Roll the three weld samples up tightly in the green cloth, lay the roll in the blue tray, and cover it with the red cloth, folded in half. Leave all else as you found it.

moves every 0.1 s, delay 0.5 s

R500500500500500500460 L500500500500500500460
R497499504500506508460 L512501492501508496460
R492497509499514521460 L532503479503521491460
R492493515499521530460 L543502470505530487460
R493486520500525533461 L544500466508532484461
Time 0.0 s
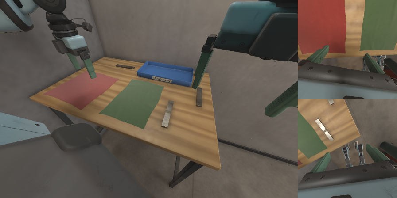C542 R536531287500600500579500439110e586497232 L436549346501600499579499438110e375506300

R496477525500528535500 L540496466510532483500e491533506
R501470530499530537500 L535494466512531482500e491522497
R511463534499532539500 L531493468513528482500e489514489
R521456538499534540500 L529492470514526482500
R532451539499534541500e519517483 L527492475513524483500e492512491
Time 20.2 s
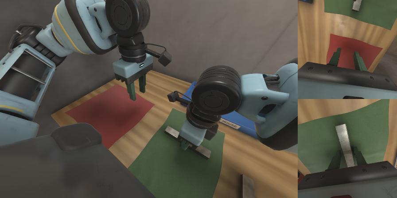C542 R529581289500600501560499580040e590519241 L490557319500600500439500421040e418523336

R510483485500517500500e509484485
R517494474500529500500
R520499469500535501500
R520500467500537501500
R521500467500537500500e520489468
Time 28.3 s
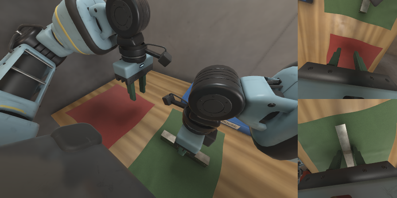C542 R526579284500600499559500581036e590524242 L490557319500600500439500421040e418523336

R500507500500500500464e500500500
hold
hold
hold
R500498500
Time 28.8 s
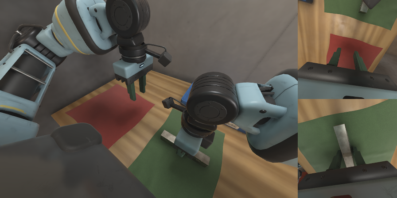C542 R526584284500600499559500581036e591527243 L490557319500600500439500421040e418523336

R500495500
R501493502
R504492505
R507494508500501500500
R509493511500502500500
R507496510501502500500
R505499507
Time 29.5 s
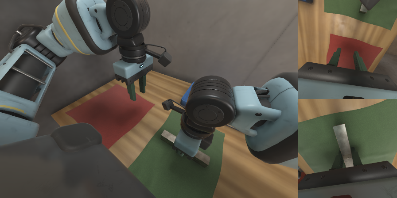C542 R526584284500600499559501581025e590526242 L490557319500600500439500421040e418523336

R503502503
R501503501
R500502500
hold
hold
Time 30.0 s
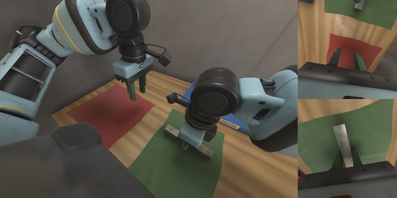C542 R529582288500600499561500580025e591526242 L490557319500600500439500421040e418523336

R500499500
R500502500500500500515
hold
hold
hold
R500500499
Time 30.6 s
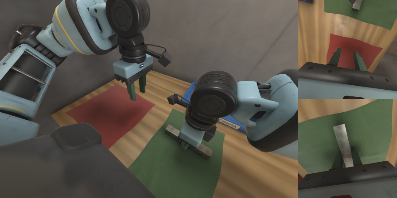C542 R530584289500600500561500580025e591527242 L490557319500600500439500421040e418523336

R500494499
R500485500
R500477501
R499473500e497483498 Le499500500
R500471500
R500473500
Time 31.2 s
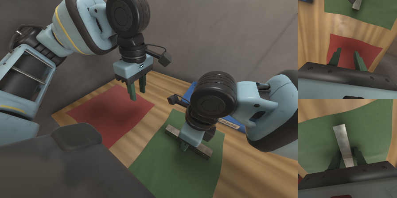C542 R530584289500600500561500580040e591527242 L490557319500600500439500421040e418523336

R500484500
hold
R500500500
hold
R500499500
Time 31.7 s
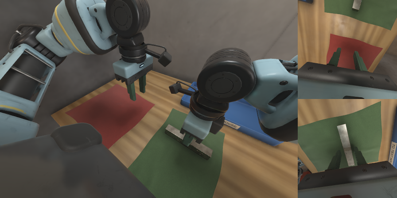C542 R530571289500600500561500580040e590519241 L490557319500600500439500421040e418523336

R500496500 L500497499e503502501
R500492500e500504502 L500492499e504503502
R500486500e499504502 L500486500e504500502
R500482500e498500502 L500481500e504496502
R500478500e497493501 L499477500e506492501
R499474500e496489500 L500473500e505487500
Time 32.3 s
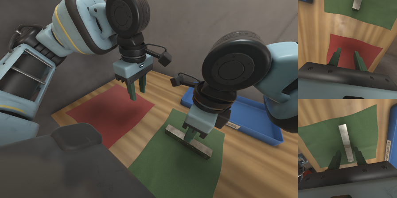C542 R530568289500600500561500580040e590518241 L490557319500600500439500421040e418524337

R500475500e496487500 L500475500e504486500
R500478500e497486499 L500478500e503485499
R500481500e497487499 L500481500e502486499
R500481500e497487499 L500481500e502486499
R500479500e497485499 L500480500e502485499
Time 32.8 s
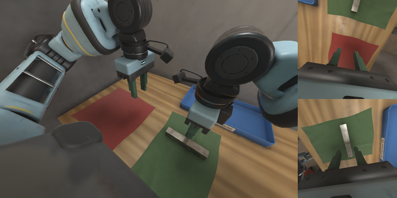C542 R531566291500600500561500580040e591526244 L492555321500600500439500421040e423530339

R500479500e497485499 L500480500e502485499
R500481500e498486499 L500481500e501485498
R500482500e498486499 L500481500e501485498
R500482500e498485499 L500481500501500500500e502486498
R500480500501500499500e497484499 L500480500e501484498
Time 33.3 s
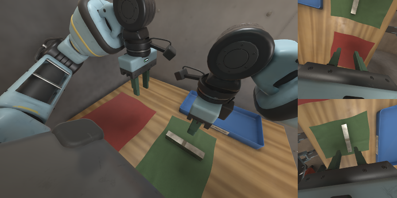C542 R533566294500600500561500580040e591530246 L494555323500600500439500421040e426533341

R500477500e497482498 L500477500e500480497
R500479500500500500500e497484498 L500480500e499481497
R500480500e497484498 L500480500e499481497
R500482500e497485498 L500482500e499482497
R500485500e497487498 L500484500e499485497
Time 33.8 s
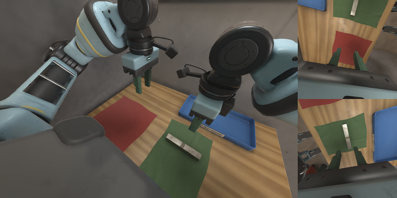C542 R535566296501600500561499580040e591533247 L495555326500600501439501421040e429535342

R500484500e496487498 L500484500e499485497
R500483500e496486497 L500483500e499483496
R500483500e495486496 L500483500e498483496
R500486500e495487495 L500486500e497483495
R500493500499500500500e496494496 L500493500499500500500e497488496
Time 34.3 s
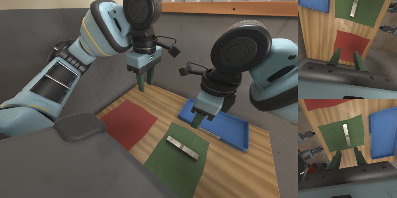C542 R537566299501600500561499580040e592535249 L498555328500600501439501421040e431536344

R500499500e497502499
L500502501
R500499500500500500500 L501499501500500500500
R500498500
hold
